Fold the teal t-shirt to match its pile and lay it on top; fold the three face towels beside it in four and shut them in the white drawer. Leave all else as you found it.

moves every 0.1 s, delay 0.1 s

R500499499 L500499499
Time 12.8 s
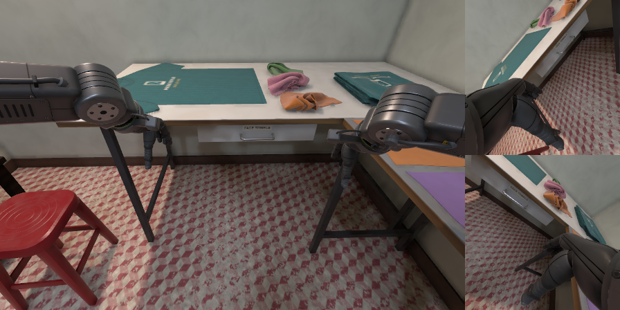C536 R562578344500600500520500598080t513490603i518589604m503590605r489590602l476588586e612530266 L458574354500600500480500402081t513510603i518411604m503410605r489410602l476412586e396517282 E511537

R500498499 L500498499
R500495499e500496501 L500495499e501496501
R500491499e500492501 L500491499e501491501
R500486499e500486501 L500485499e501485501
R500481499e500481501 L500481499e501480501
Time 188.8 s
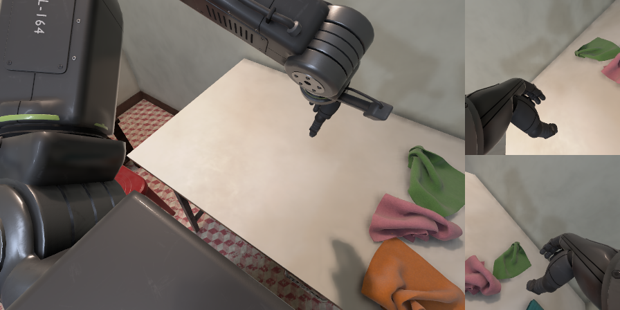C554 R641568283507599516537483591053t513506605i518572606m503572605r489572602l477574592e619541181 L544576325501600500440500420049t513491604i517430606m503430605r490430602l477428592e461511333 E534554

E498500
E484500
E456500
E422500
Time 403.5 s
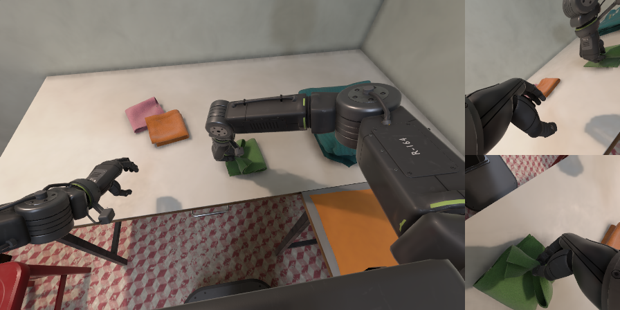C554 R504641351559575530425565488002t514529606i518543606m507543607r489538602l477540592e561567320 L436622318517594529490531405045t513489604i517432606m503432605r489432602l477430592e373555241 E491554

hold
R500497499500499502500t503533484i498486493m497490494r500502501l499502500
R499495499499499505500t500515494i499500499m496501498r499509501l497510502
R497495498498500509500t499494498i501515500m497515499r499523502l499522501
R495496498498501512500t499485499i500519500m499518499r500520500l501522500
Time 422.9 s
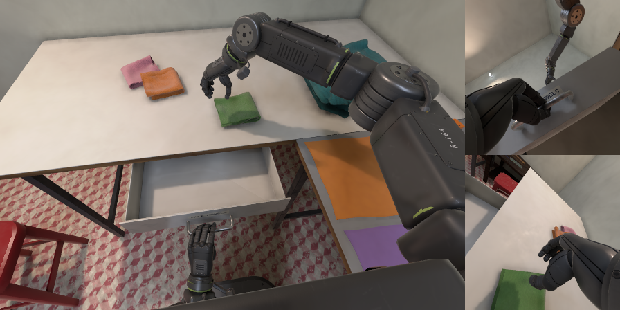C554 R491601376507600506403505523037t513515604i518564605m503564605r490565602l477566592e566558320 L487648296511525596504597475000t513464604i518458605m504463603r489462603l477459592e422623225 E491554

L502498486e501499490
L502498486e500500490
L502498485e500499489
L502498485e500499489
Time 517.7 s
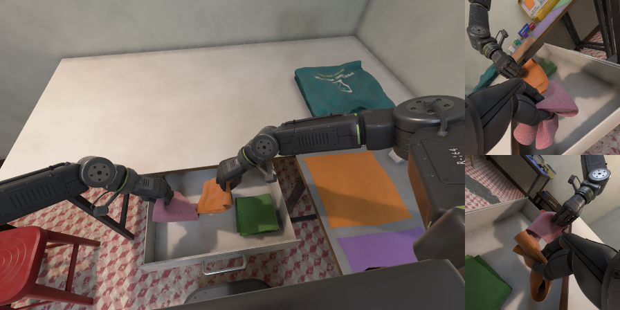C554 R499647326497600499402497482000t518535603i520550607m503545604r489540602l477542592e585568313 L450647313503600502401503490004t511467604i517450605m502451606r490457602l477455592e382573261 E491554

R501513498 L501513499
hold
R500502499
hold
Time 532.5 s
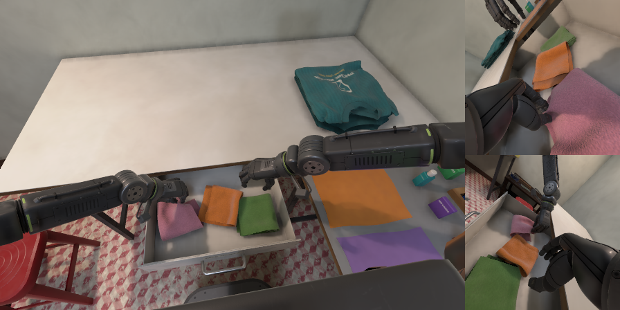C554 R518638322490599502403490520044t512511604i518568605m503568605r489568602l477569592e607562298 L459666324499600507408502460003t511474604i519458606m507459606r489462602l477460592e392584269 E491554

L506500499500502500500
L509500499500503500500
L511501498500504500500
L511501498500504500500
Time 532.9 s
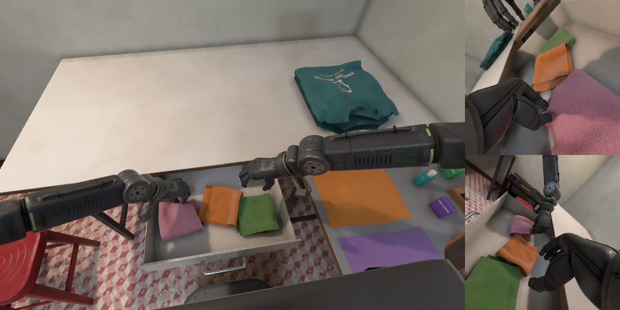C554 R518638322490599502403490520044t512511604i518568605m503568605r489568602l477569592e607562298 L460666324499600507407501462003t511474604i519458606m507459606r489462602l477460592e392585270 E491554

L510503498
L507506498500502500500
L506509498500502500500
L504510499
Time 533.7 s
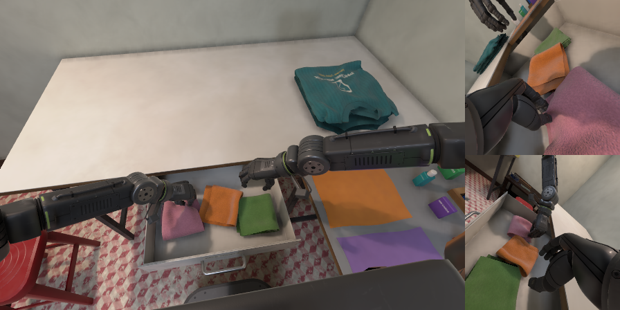C554 R518638322490599502403490520044t512511604i518568605m503568605r489568602l477569592e607562298 L464671324499600507406501466003t511474604i519458606m507459606r489462602l477460592e396588272 E491554

hold
L501500499t505471488i497517492m497508495r500497501l499498500
Lt503486495i499502498m497497498r499491501l498488502
Lt502506500i500485501m499480501r499479501l498478501
Lt502513501i500479500m500479501r499474501l500479500
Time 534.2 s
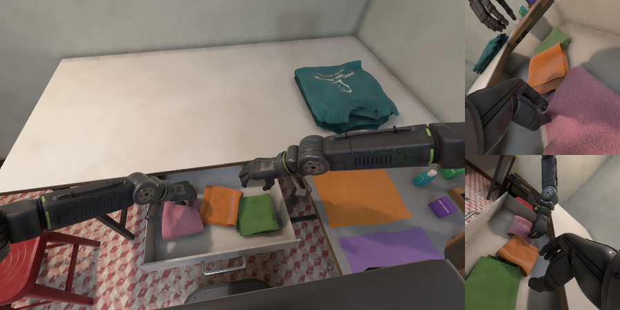C554 R518638322490599501403490520044t512511604i518568605m503568605r489568602l477569592e607562298 L464671324499600507406501466005t510473604i518455606m503455606r489456603l475453593e396588272 E491554

Lt502516501i499480499m500484499r500483499
Lt501514500m500491498r501492499l501493499
Lt501509499i499496499m500496499r501498499l502495499
Lt501506499
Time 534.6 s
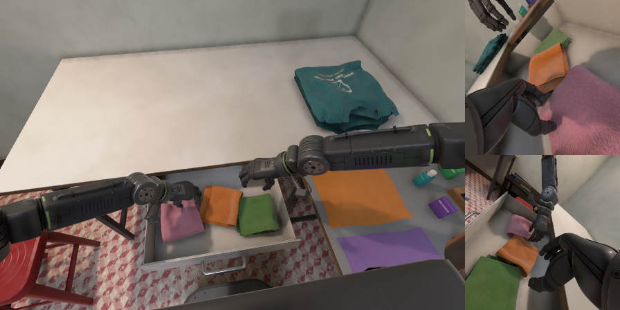C554 R518638322490599502403490520044t512511604i518568605m503568605r489568602l477569592e607562298 L464671324499600507406501466042t513489605i518434605m504435605r489435603l476435592e396588272 E491554

Lt501503499i500501500
Lt501501500
Lt500499500
Lt499496501
Lt499495501
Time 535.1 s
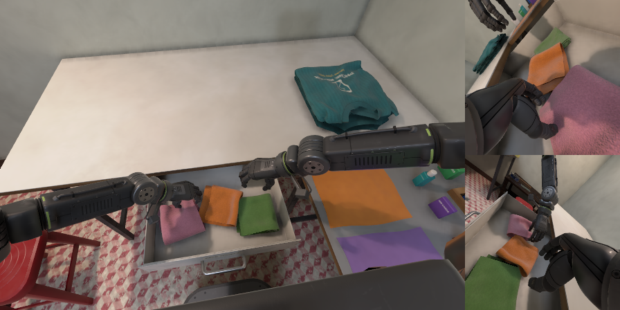C554 R518638322490599501403490520044t512511604i518568605m503568605r489568602l477569592e607562298 L464671324499600507406501466045t513492604i517434605m504434605r489435602l477433592e396588272 E491554

hold
Lt500497500
Lt500498500
Lt500498500
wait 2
L500494499
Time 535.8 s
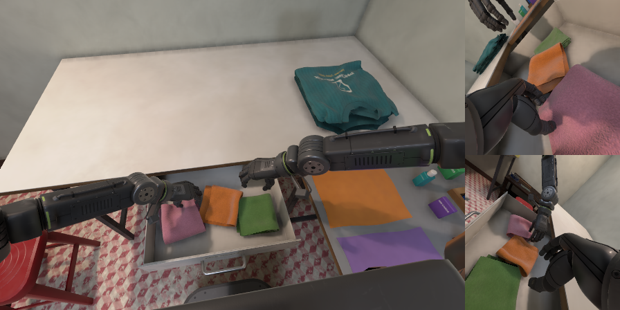C554 R518638322490599502403490520044t512511604i518568605m503568605r489568602l477569592e607562298 L464671324499600507406501466039t513486605i517434605m504434605r489435602l477433592e396588272 E491554

L500489499
L499481498500500499500
L499475498t500501500
L498470497500498498500
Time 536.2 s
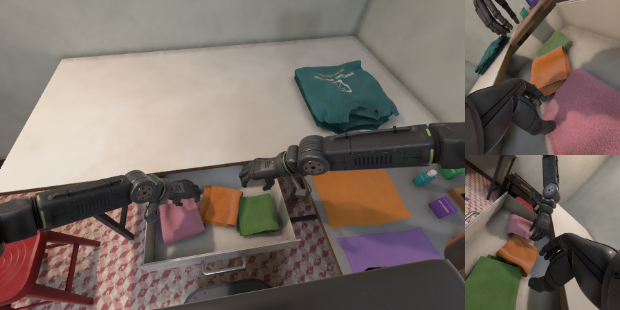C554 R518638322490599501403490520044t512511604i518568605m503568605r489568602l477569592e607562298 L464667323499600507406502466039t513486605i517434605m504434605r489435602l477433592e395586272 E491554

L499469495500497497500
L498470492500494495500
L498471490500493494500e485488487
L498475490500492494500e486490486
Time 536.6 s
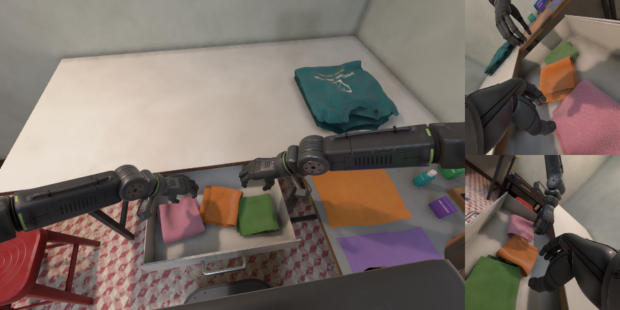C554 R518638322490599501403490520044t512511604i518568605m503568605r489568602l477569592e607562298 L464657322503600507408505462040t513487605i517434605m504434605r489435602l477433592e390582269 E491554

L499481491500493495500e489492488
L500488494
L500494496500498498500
L500498498
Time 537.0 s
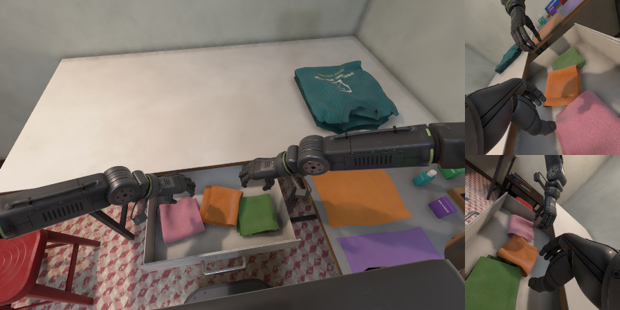C554 R518638323490599502403490520044t512511604i518568605m503568605r489568602l477569592e607562298 L464651319508599507411510456040t513487605i517434605m504434605r489435602l477433592e386580265 E491554

hold
hold
L500497498501497498500t500497500i500503500m500503500r500503500l500502500
L501494497501494497500t500495500i500505500m500505500r500505500l500505500
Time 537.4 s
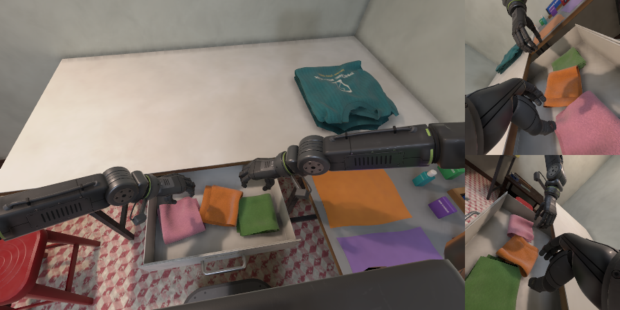C554 R518638322490599501403490520044t512511604i518568605m503568605r489568602l477569592e607562298 L463651319508599507411511455040t513487605i517435605m504434605r489435602l477433592e386579264 E491554

L501489494502490494500t500495500i500505500m500505500r500505500
L502487492503486492500t500495500i500505500m500505500r500506500l500505500
L502485491504484490500t500496500i500505500m500505500r500506500l500505500
L502485489504483490500t500495500i500505500m500505500r500506500l500505500
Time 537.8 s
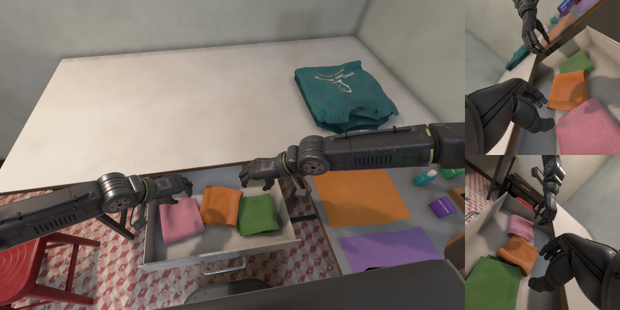C554 R518638322490599501403490520044t512511604i518568605m503568605r489568602l477569592e607562298 L464647318514598511419518445028t513481605i517441605m504441605r489441602l477439592e384581259 E491554

L502486488505483491500t500495500i500505500m500505500r500506500l500505500
L502487488506483491500t500495500i500505500m500505500r500506500l500505500
L502488487507483491500t500495500i500505500m500505500r500506500l500505500
L502490487507484491500t500495500i500505500m500506500r500506500l500505500
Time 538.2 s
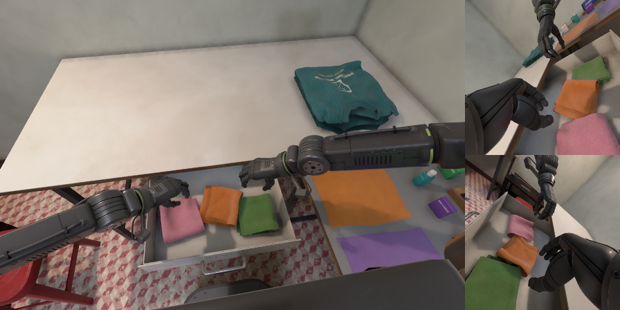C554 R518638323490599501403490520044t512511604i518568605m503568605r489568602l477569592e607562298 L465642315522596520433530431016t513475605i517447605m504447606r489449603l477445592e383587248 E491554

L502491486508484492500t500495500i500505500m500506500r500506500l499505500
L502493485508483493500t500495500i500505500m500506500r500506500l500505500
L502494484509482493500t500494500i500505500m500506500l500505500
L502495484509482494500t500494500i500506500m500505500l500505500
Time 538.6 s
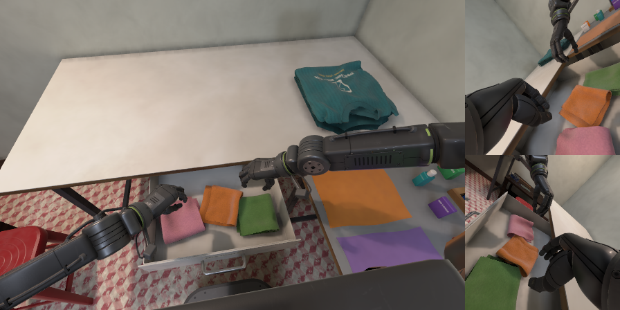C554 R518638323490599501403490520044t512511604i518568605m503568605r489568602l477569592e607562298 L466639310526591533451541423003t513469605i517453606m504454606r489456603l477451592e385594234 E491554

L502496483510482495500i500503500m500501500l500504500
L502496483510482495500t501490497i500506498m500503499e536526445
L503497481510482496500t501486495i499509497m500504498e544524442
L503497480510482496500t501489496i500506498e552521439
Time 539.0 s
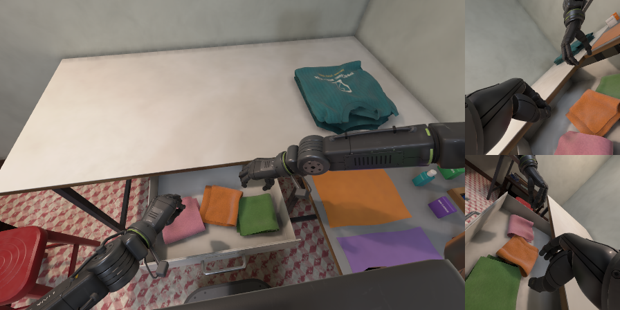C554 R518638323490599501403490520044t512511604i518568605m503568605r489568602l477569592e607562299 L467637306523585548470553420000t512465605i518458605m504458605r489458603l477456592e394604216 E491554

L504498478511482497500t501494498i500503499m500501499e563516435
L504498477511482497500t501498500i500501500e575509432
L504498475512483498500t501497499e593500429
L503501473511485499500t501497499m500501500e605488432
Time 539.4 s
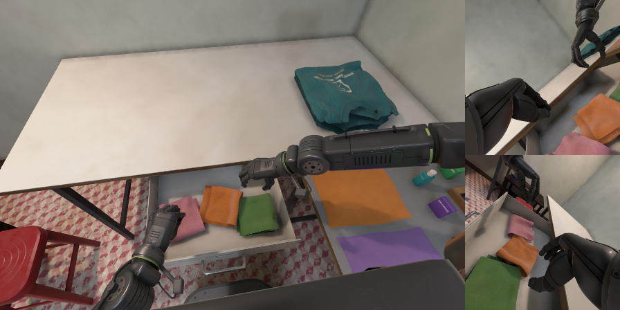C554 R518638323490599501403490520044t512511604i518568605m503568605r489568602l477569592e607562299 L468636299516577562490564424000t512465605i518457606m503458605r489458603l477456592e414610195 E491554

L503506469508487501500e567481451
L504509467506490501500t501496499i499503499e515481475
L505508467507491500500
L504511460510491500500i500503499
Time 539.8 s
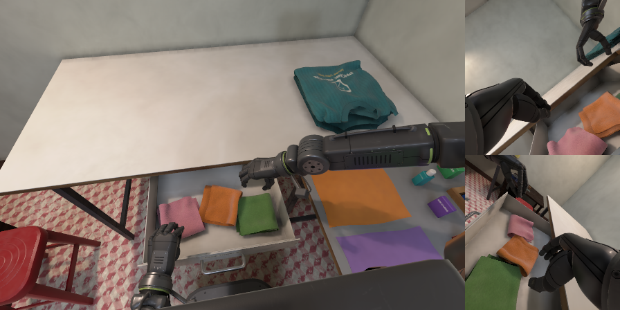C554 R517638323490599502403489520044t512511604i518568605m503568605r489568602l477569592e606562299 L468638290506571570501570429000t512465605i518457606m503458605r489458603l477456592e436605177 E491554

L504517451511490500500t501497499
L505524451513492500500
L505530459514495501500
L504540471514498502500t500496499
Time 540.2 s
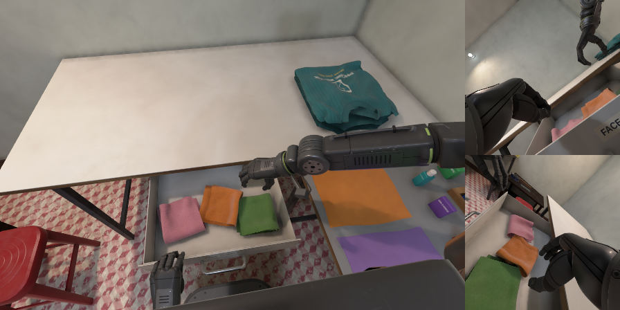C554 R518638323490599502403490520044t512511604i518568605m503568605r489568602l477569592e607562299 L469644275498561579508579439000t512465605i518457606m503458605r489458603l477456592e427601176 E491554

L502549481514499502500e510525524
L501555491514500502500e518532531
L499556499514500502500e526534535
L499548506512500502500t501497499e526531535
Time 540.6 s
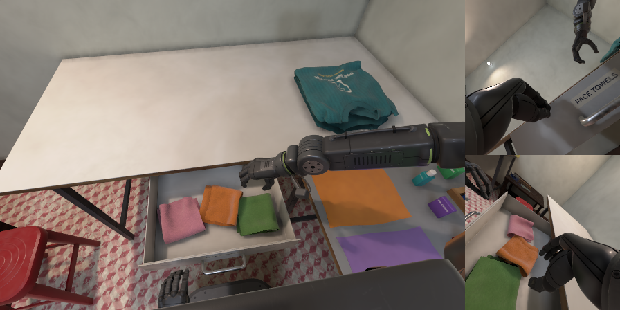C554 R518638323490599502403490520044t512511604i518568605m503568605r489568602l477569592e607562299 L470660269495547588507588454000t512465605i518457606m503458605r489458603l477456592e429609184 E491554

L498538511509500502500e522525532
L498523510e514516523
L499512506e507507512
L499504502500500500500t501496499e502502504
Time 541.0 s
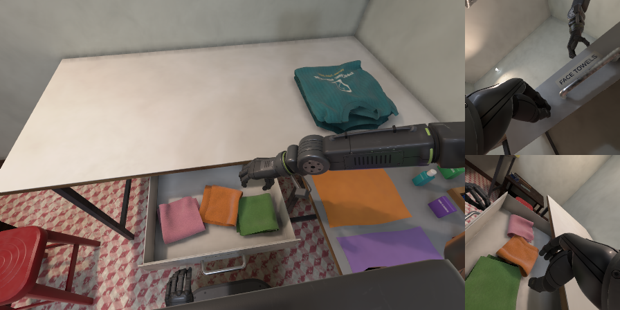C554 R518638323490599501403490520044t512511604i518568605m503568605r489568602l477569592e607562299 L470671272495537593505593463000t512465605i518457606m503458605r489458603l477456592e436618194 E491554

hold
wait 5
L499501499
hold
hold
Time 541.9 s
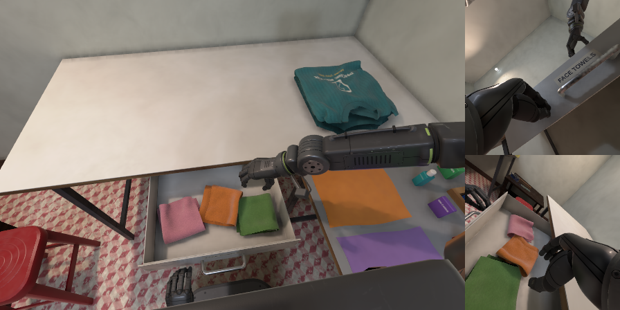C554 R518638323490599502403490520044t512511604i518568605m503568605r489568602l477569592e607562299 L470672272495537593505593463000t512465605i518457606m503458605r489458603l477456592e437619196 E491554

hold
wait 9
L500499503
L500498506
L499498508
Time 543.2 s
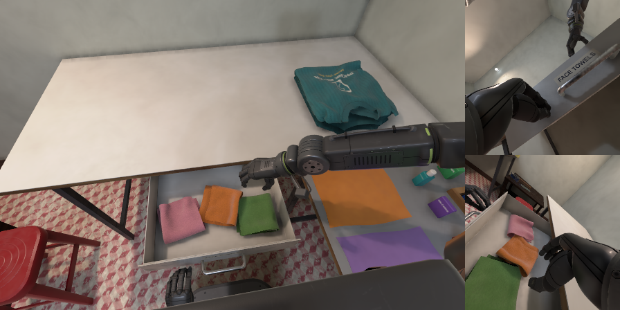C554 R518638323490599502403490520044t512511604i518568605m503568605r489568602l477569592e607562299 L470672273495537593505593463000t512465605i518457606m503458605r489458603l477456592e437619196 E491554

L498499508
L498499508
L498499508
L498500511t501496499
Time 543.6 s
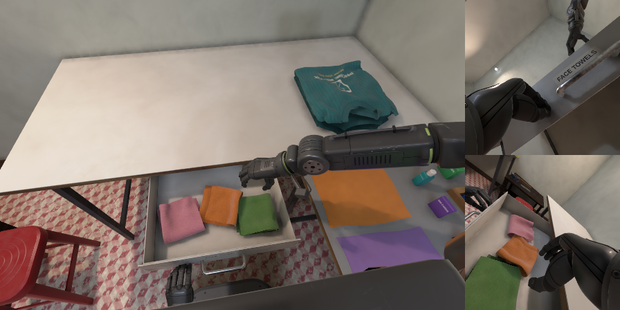C554 R518638323490599502403490520044t512511604i518568605m503568605r489568602l477569592e607562299 L469672275495537593505593463000t512465605i518458605m503459605r489458603l477456592e437619197 E491554

L497501515
L496501519m500499500
L496501522t501496498i500499500
L495501526
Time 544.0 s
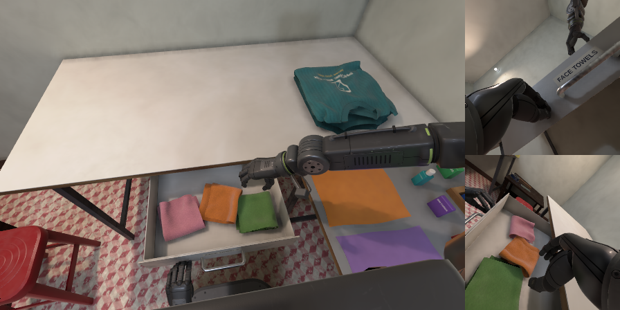C554 R518638323490599502403489520044t512511604i518568605m503568605r489568602l477569592e607562300 L469671278495537593505593463000t512466605i518460605m503460605r489458602l477456592e436620199 E491554

L495502529t501495498
L494502532t501493498m500499501
L494501535e503507517
L493501537
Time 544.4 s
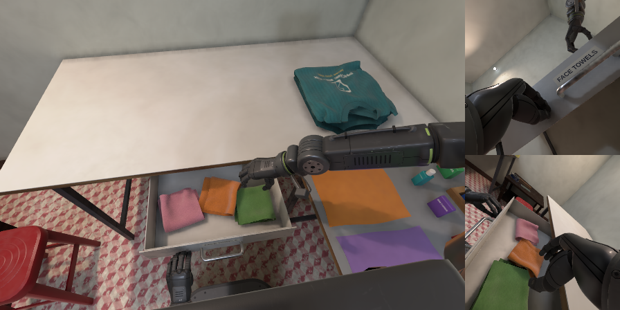C554 R518638323490599502403489520044t512511604i518568605m503568605r489568602l477569592e607562300 L468672285495537593505593463000t511467605i518460604m504460604r489459602l477456592e436621202 E491554

L493501539t501494498
L493501541
L493501542
L493501543
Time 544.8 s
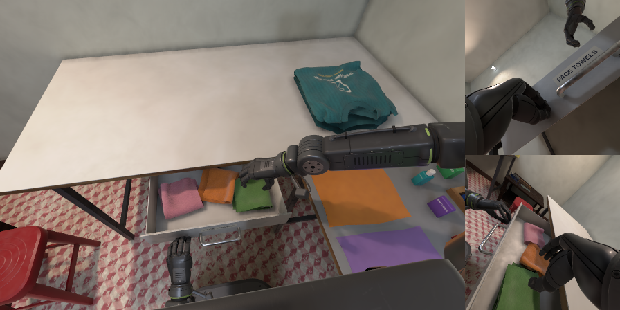C554 R518638323490599502403489520044t512511604i518568605m503568605r489568602l477569592e607562300 L466672296495537593505593463000t511466605i518460604m504460604r489459602l477456592e436623208 E491554

L493501542i501498501
L493500542
L493501542t500495498r500499500
L493500543
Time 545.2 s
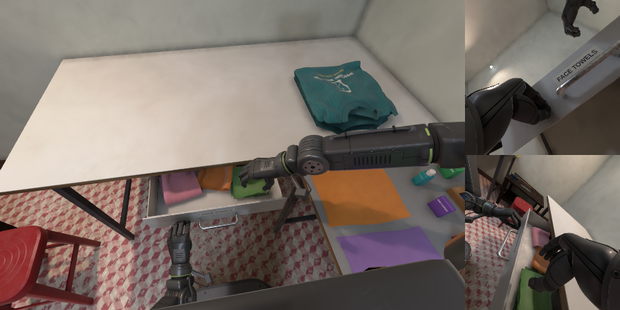C554 R518638323490599502403490520044t512511604i518568605m503568605r489568602l477569592e607562300 L464672308495537593505593463000t511467605i518461604m504461604r489459602l477456592e437625216 E491554

L493500543
L493500542i501497501e498503536
L493500541e496501538
L494501539i501496501e497500537
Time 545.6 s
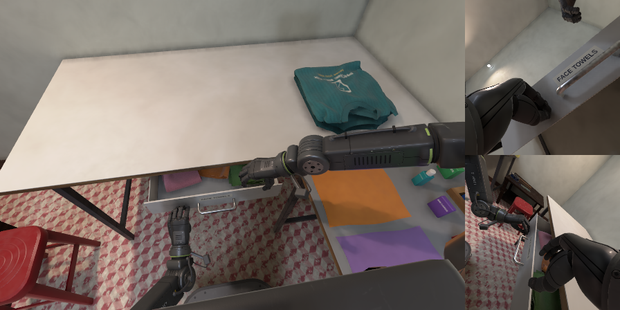C554 R518638323490599502403490520044t512511604i518568605m503568605r489568602l477569592e607562300 L462672321495537593505593463000t511467604i518462604m504461604r490459602l477456592e437627226 E491554

L494501537e499499536
L494500535e500498534
L495500532t500495498
L495500529
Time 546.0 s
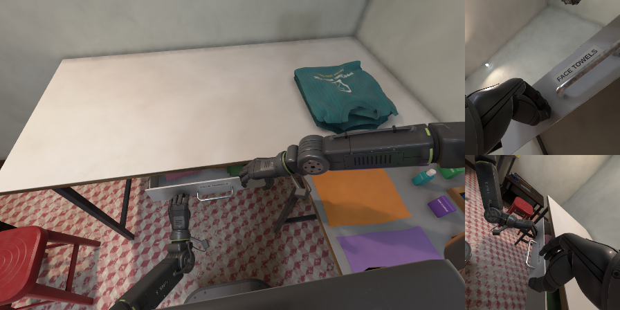C554 R518638323490599502403490520044t512511604i518568605m503568605r489568602l477569592e607562299 L461672332495537593505593463000t511467604i518461604m504461604r490459602l477456592e436627237 E491554

L495500526
L496500523
L497500520
L497500518
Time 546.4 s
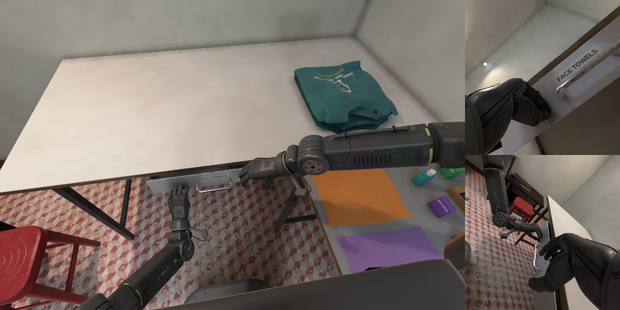C554 R518638323490599502403490520044t512511604i518568605m503568605r489568602l477569592e607562299 L460672339495537593505593463000t511467604i518461604m504461604r490459602l477456592e437626244 E491554

L497500515
L498500512
hold
hold
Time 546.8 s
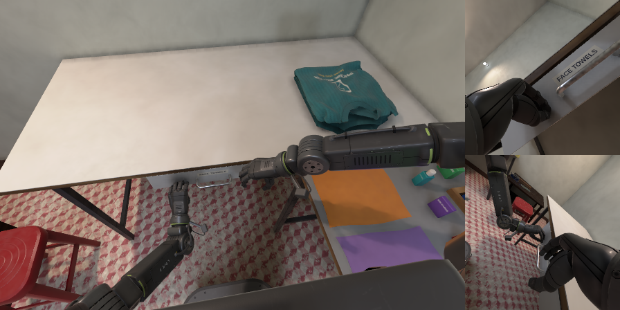C554 R518638323490599502403490520044t512511604i518568605m503568605r489568602l477569592e607562299 L459672343495537593505593463000t511467604i518461604m504461604r490459602l477456592e438625247 E491554

hold
hold
L499500506
L498500508
L498500510t500496498
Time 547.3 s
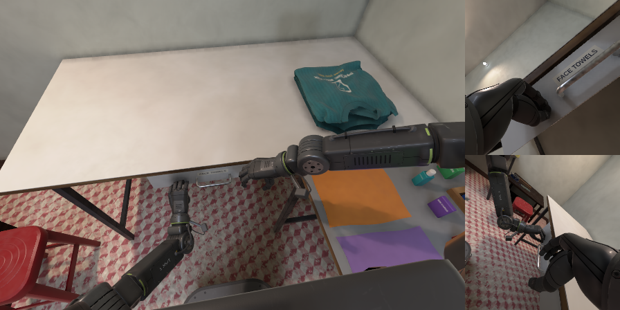C554 R518638323490599502403490520044t512511604i518568605m503568605r489568602l477569592e607562299 L459672344495537593505593463000t511467604i518461603m504461604r490459602l477456592e438625247 E491554

L498500512
L498500512
L498500512i501496502
L498500512
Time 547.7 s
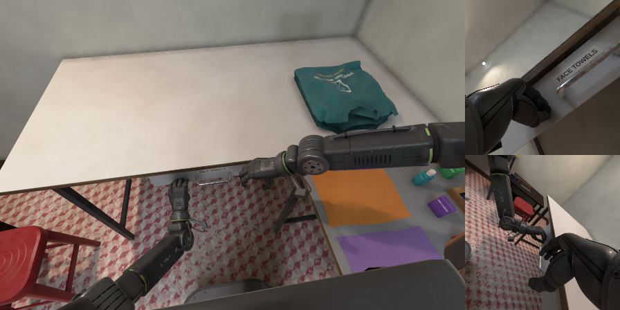C554 R518638323490599502403490520044t512511604i518568605m503568605r489568602l477569592e607562299 L459672346495537593505593463000t511467604i518461603m504461604r490459602l477456592e439625250 E491554

L498500512
L498500512
L498500512
L498500511
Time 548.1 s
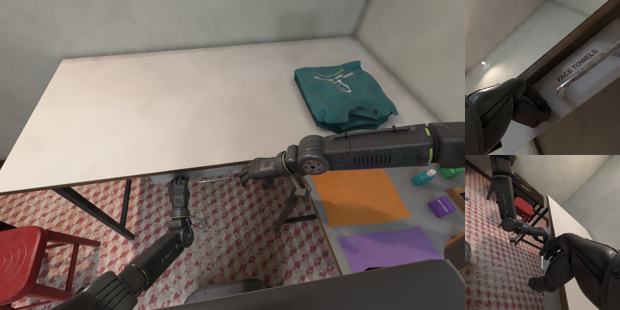C554 R518638323490599502403490520044t512511604i518568605m503568605r489568602l477569592e607562299 L458672348495537593505593463000t511468604i518462604m504461604r490459602l477456592e440624252 E491554

L498500511
L498500510
L498500510
L498500510
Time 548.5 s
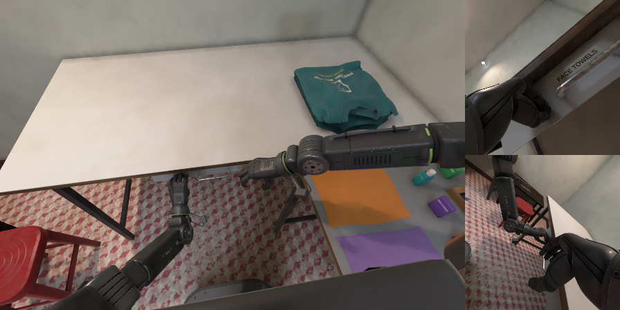C554 R518638323490599502403490520044t512511604i518568605m503568605r489568602l477569592e607562299 L458672350495537593505593463000t511468604i518461604m504461604r490459602l477456592e441623255 E491554

L498500509
L498500509
L498500509
R499500500 L498500509
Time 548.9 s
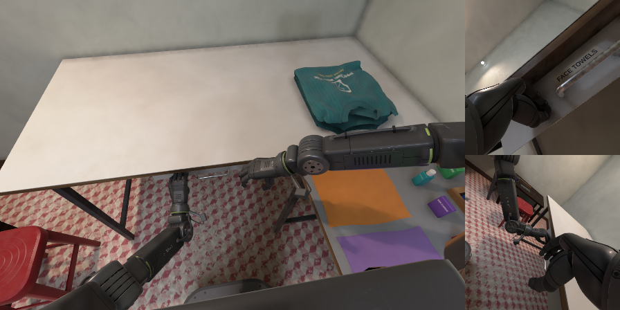C554 R518638323490599502403490520044t512511604i518568605m503568605r489568602l477569592e607562299 L458672352495537593505593463000t511468604i518462604m504461604r490459602l477456592e442623257 E491554

L498500509i501495502
L498500511
L499501501
hold
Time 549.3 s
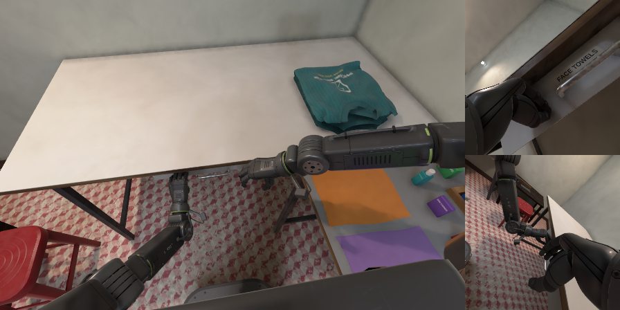C554 R517638323490599502403489520044t512511604i518568605m503568605r489568602l477569592e606562300 L458672353495537593505593463000t511468604i518463603m504462603r490460601l477456592e442623259 E491554

Li502494502m499497502
hold
Lt500496499
Lm500498501
R500500499t500497500i500502500m500503500r500503500l500503500 L500499501t499497499m500497501
